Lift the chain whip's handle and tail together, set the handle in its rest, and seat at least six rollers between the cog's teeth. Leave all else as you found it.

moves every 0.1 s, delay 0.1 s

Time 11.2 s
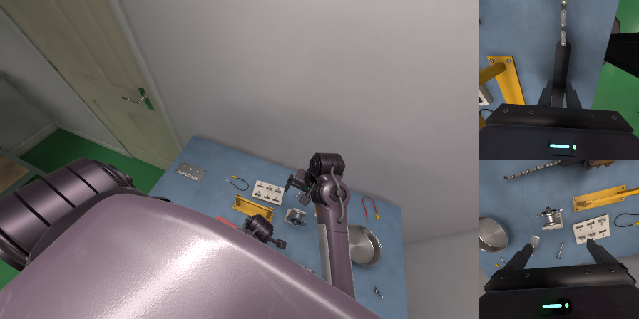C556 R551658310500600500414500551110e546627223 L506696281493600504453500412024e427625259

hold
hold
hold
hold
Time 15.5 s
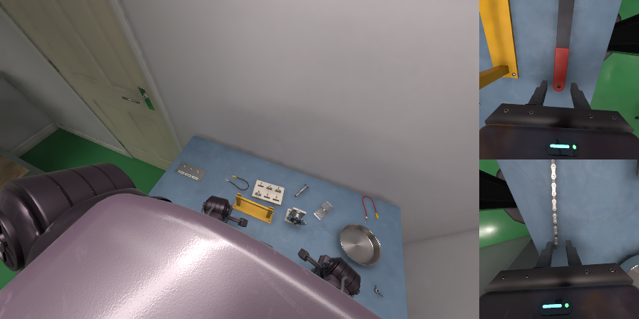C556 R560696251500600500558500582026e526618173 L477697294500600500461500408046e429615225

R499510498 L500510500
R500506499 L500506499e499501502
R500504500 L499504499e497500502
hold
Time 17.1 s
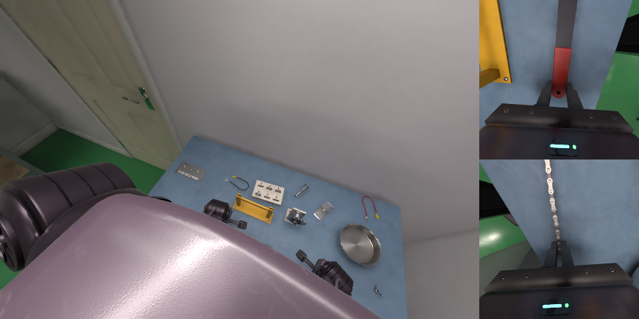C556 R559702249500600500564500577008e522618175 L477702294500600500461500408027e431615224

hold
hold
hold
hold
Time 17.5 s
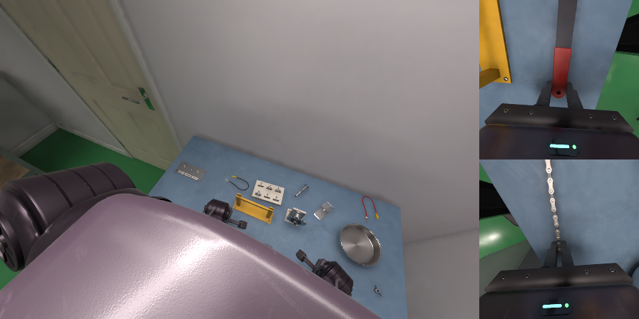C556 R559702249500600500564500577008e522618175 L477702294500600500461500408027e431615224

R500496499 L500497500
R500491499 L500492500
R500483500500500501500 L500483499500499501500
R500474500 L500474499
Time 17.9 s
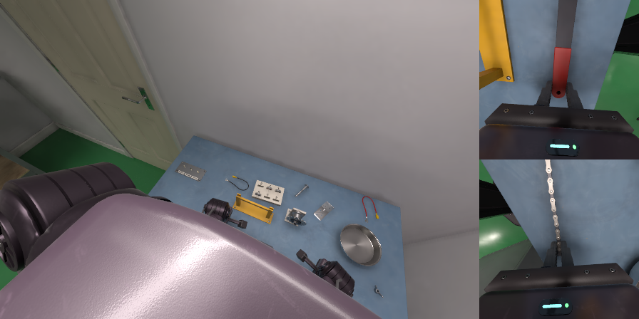C556 R559700249500600500564500577008e523618174 L477700294500600500461500408027e430615224

R499462500 L499463499
R498453500501500500500 L498454500502500500500
R496455502506500498500 L496454502506500499500
R496463506510499496500 L495459505510500497500
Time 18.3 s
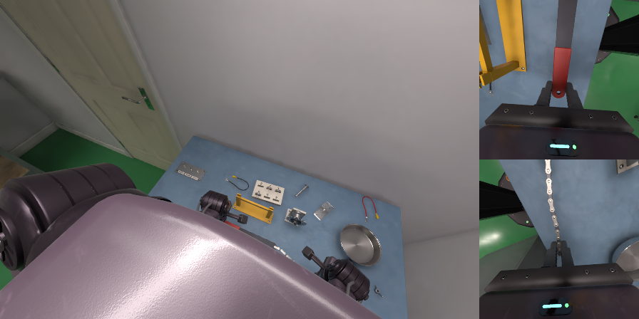C556 R559682250501600502564498577008e536617166 L477682294501600502461502408027e419613228

R500473513512495495500 L496470506512500495500
R506482518511490494500 L498482507512500495500
R509487522509487493500 L500489507510500496500
R510488525508486493500e491502504 L501492507509500496500
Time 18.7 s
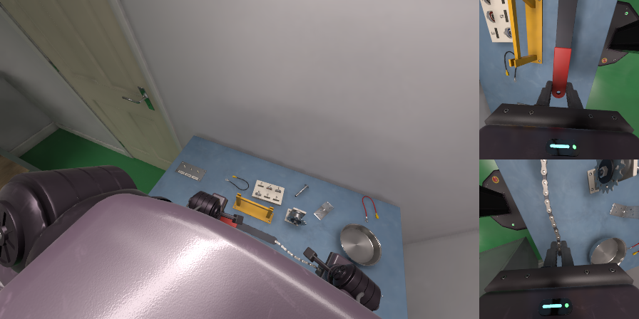C556 R560672256508598519554480582008e539614161 L476671297508598519462521410027e406606231

R510488525507485493500e496503505 L501494506508500497500
R509487524507485493500e499504505 L502493505508500497500
R507486524508486492500e503504504 L501494506509500497500
R505485524508486491500e505503504 L501494507509500496500
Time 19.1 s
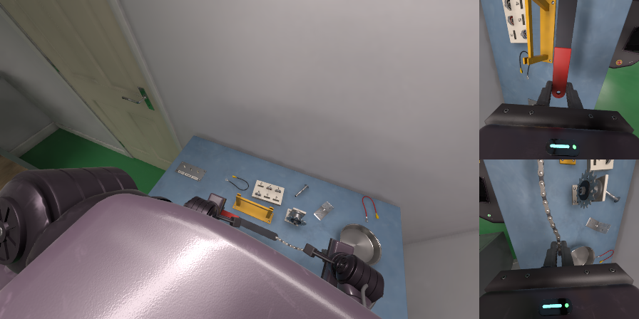C556 R564666267513594531532466589008e539615163 L476668300513594532464534413027e400601231

R504483522509488490500 L501494507510500496500
R503483519511490490500 L503494508512500495500
R504485515514494491500 L504494509514499494500
R503487510516498493500 L504494511516499494500
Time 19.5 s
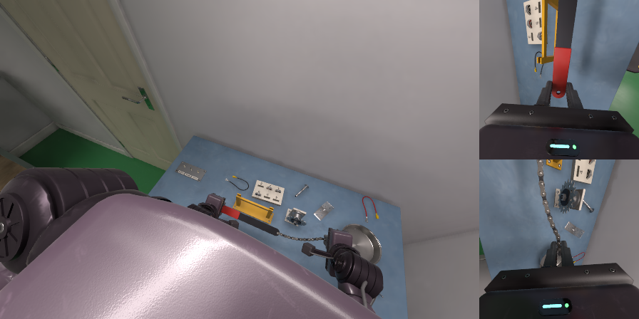C556 R566659277520586548510450586008e543616163 L478666304520586548467552421027e397597231

R503489507517500493500 L504495511517500493500
R502490506517500493500 L504495511517500493500
R503492506517500493500 L505496511516500493500
R503493506517500494500 L505497512516500493500
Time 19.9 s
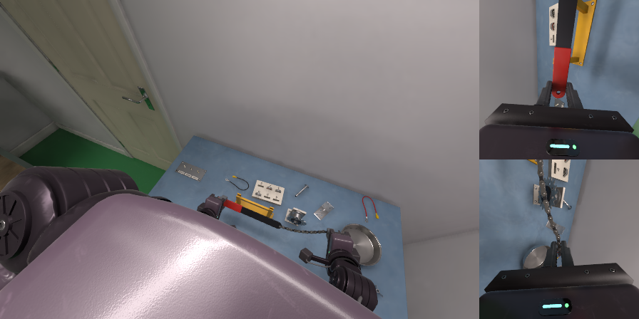C556 R568655281528568568503429570008e539610157 L480664309528568567474573437027e396594230

R504494506517500494500 L506497512517500493500
R503495506516500493500 L506498512517499493500
R502496506516500493500 L505499512517499493500
R502497506517500493500 L504499512517499493500
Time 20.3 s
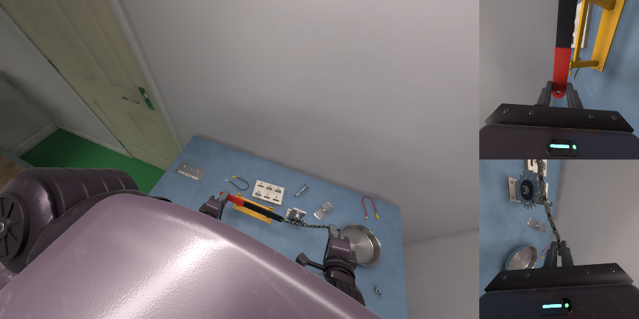C556 R569652284533548581496415553008e539606153 L482663314533549581481587455027e397597231

R503499505517500493500 L505500512517499493500
R503500505516500493500 L505502512516499493500
R502502505516500493500 L505504512516499493500
R502504504516500493500 L504505511516499493500
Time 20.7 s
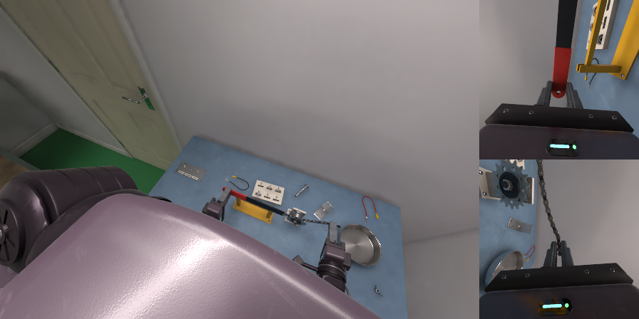C556 R570652287538519591485405526008e540608154 L484664320537519591492598482027e403603231

R501507502513500495500 L503507508513499494500
R501507500509500497500 L502507504509499496500
R500504499504500498500 L501504501
L500501500501499499500
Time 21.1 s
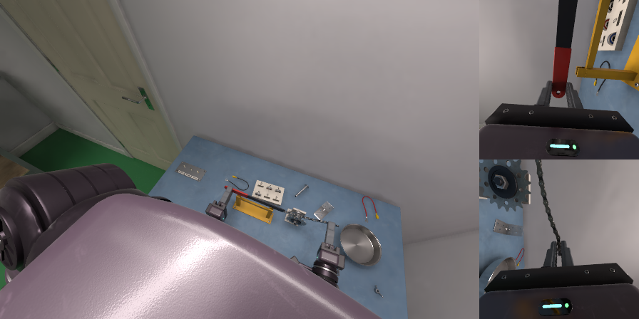C556 R570655287538500592479403509008e539612158 L486667323538501592499600500027e411611232

R499500499
hold
hold
hold
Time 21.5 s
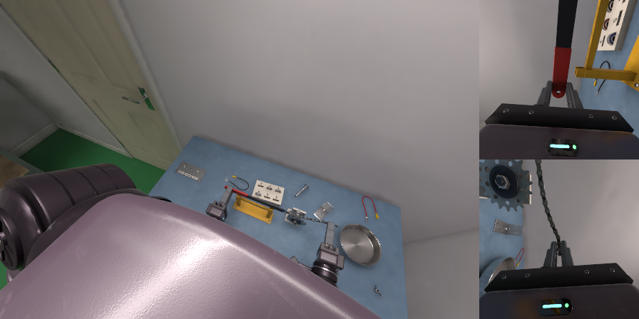C556 R570655288539500592478403509008e539612159 L486667323538500593499600500027e412611233

L499499500
hold
hold
hold
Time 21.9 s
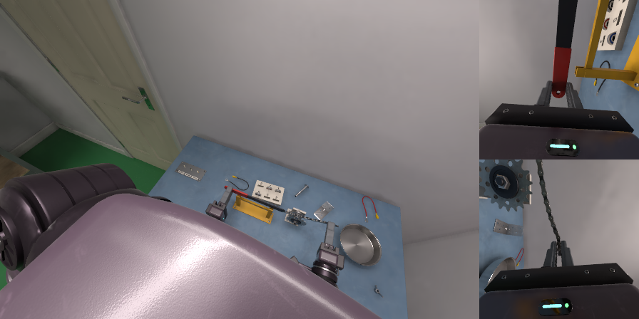C556 R570655287538500592478403509008e539612159 L485667323538500593499600500027e412611233

L499500500500500499500
R499501498 L498502501
R498502498 L499504501
R499503499 L499504501
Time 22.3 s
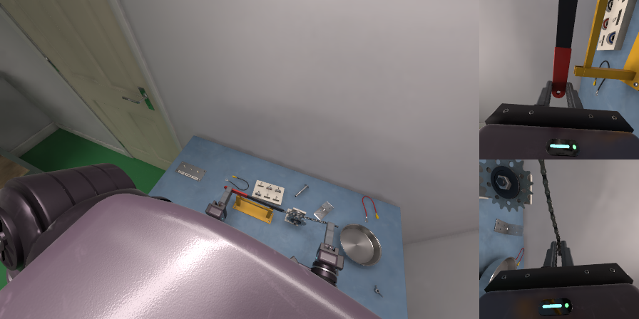C556 R570656287539500592478403509008e538612159 L485668323538500592499600500027e412611233

R500504500 L499504500
R500504499 L499504500
R500504499 L500504500
R500504499 L500504500
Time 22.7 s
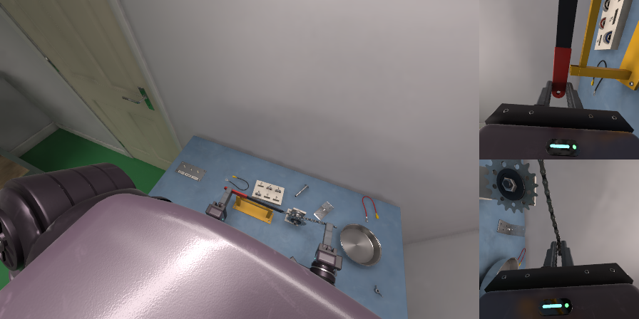C556 R570658287539500592478403509008e538612160 L485670323539500592500600500027e413612233

R500504499 L499504500
R500504499 L499504500
R500504499 L499504500
R500504499 L499504500
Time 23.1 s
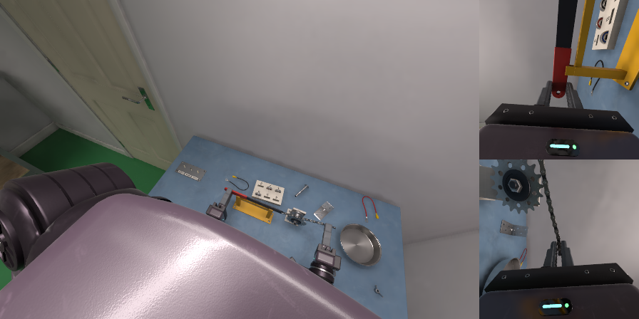C556 R570660287539500592478403509008e538613161 L485672323538500592500600500027e415613233

R500505499 L499504500
R500505499 L499504500
R500503499 L499503499
hold
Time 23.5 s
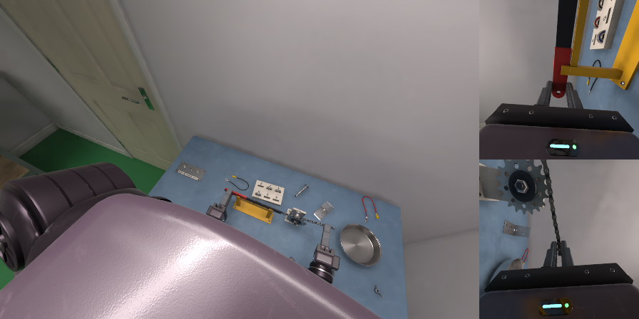C556 R570662287539500592478403509008e538614162 L485674323538500592500600500027e416614233

hold
L500499500500500500500
hold
R501503498501500502500
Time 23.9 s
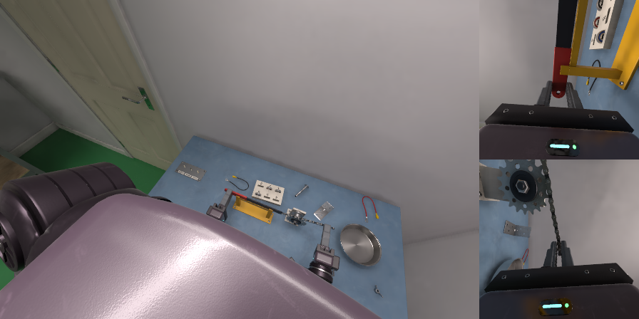C556 R570662287539500592478403509008e538614162 L485674323538500592500600500027e416614233

R502509497503500507500e501503503
R503513497506500512500
R503517497507500516500
R502518498507500517500
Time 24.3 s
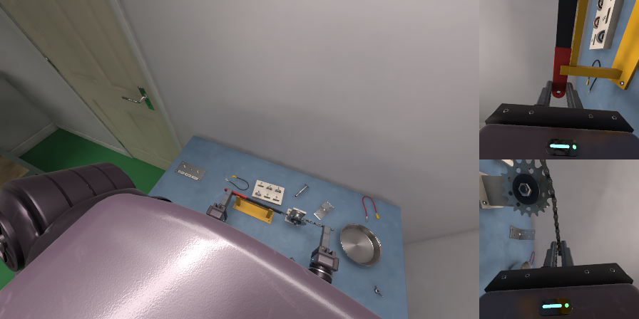C556 R571665287539500592488401505008e538615163 L485674323538500592500600500027e416614233

R501519498507500517500
R499519499507501518500
R498518499507501518500
R497516500507500517500
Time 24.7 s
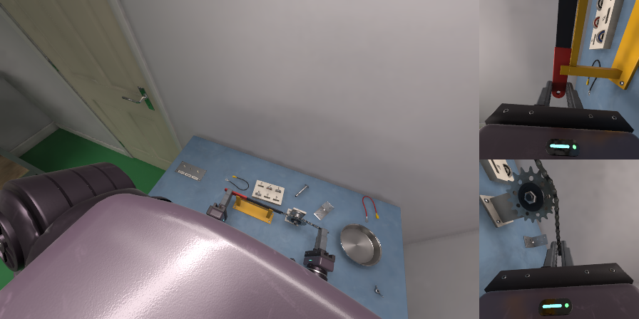C556 R571674287538500592519402492008e534617168 L485674323538501592500600499027e416614233

R496516500507500517500
R495515501507501518500
R494514501507501518500
R493513501507501518500
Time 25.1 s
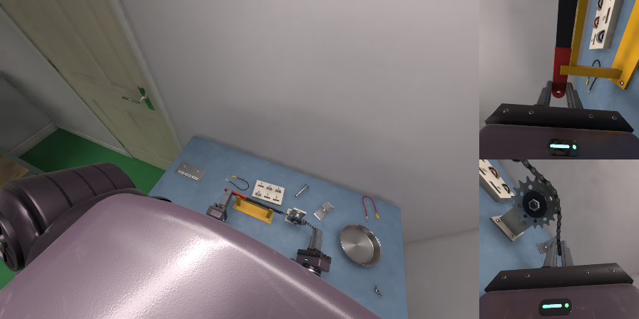C556 R568681288538499592544412481008e531619173 L485674323538501592500600499027e416614233

R492512502507500518500
R492511502506500517500
R492508502506501517500
R492507502507501518500
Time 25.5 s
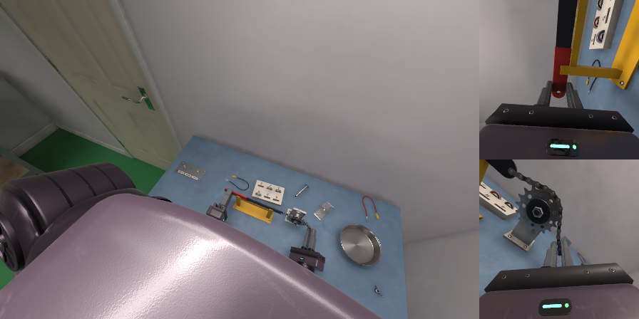C556 R565685290538499592565429472008e528621178 L485674323538501592500600499027e416614233

R491507502507500518500
R492506502506500516500
R493505501504500513500
R496503500503500509500
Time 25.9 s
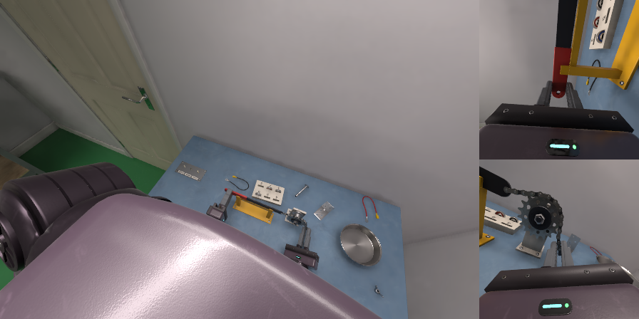C556 R561687291539499592580451466008e524621181 L485674323538501592500600499027e416614233

hold
hold
hold
hold
R500500499500500500500
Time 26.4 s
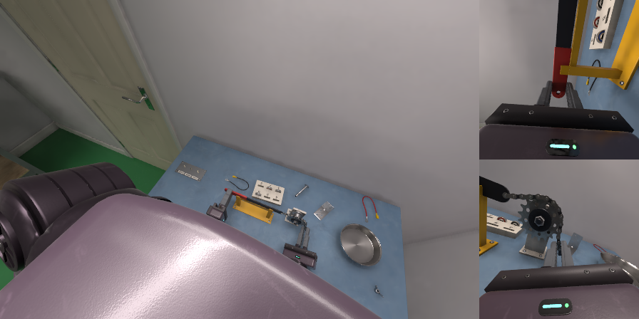C556 R560688291539499592583457465008e523621182 L485674324538501592500600499027e416614233

hold
hold
hold
R500499499500500500500
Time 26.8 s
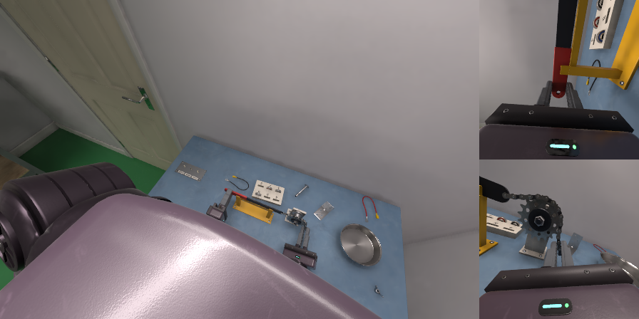C556 R560687291539499592583457465008e523621182 L485674323538500592500600500027e416614233

hold
hold
hold
R500500499500500500512 L500500499501501500519
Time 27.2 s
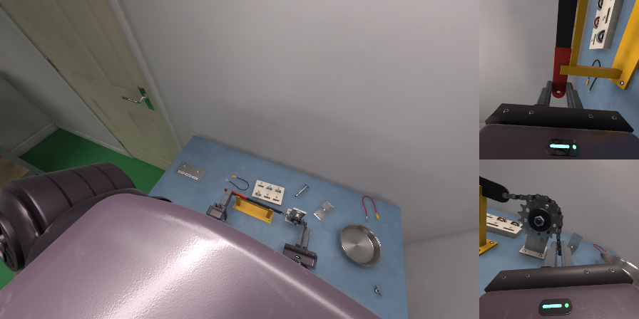C556 R560687291539499592583457465008e523621182 L485674323538501592500600499027e416614233

hold
L500500499500500500500
hold
hold
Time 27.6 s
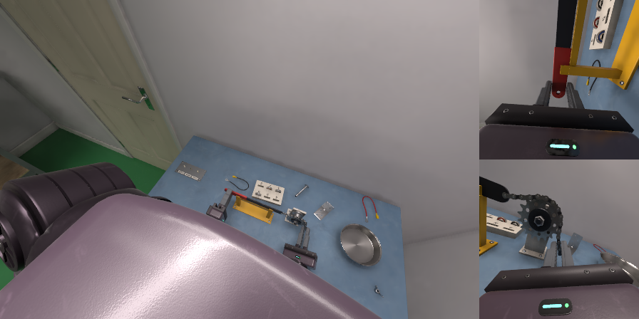C556 R561688291539499592583457465015e523621182 L485674323539500592500600500037e416614233

R500499500
R499500499 L499499498
R497501493499500500500 L497499493
R494499484 L494498485
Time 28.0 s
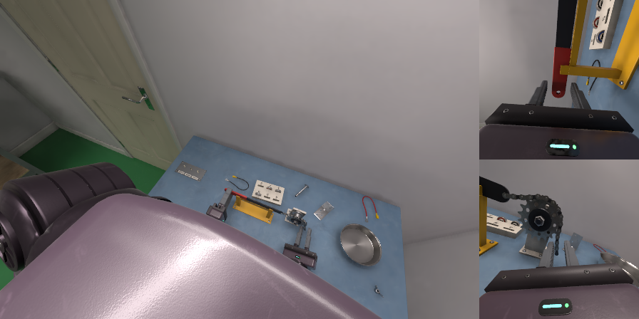C556 R560688291539499592583457465020e523621182 L485674323539500592500600500046e416614233

R493491472 L489492474
R495482464 L486486468
R499475467 L488481472
R503474477 L492480481
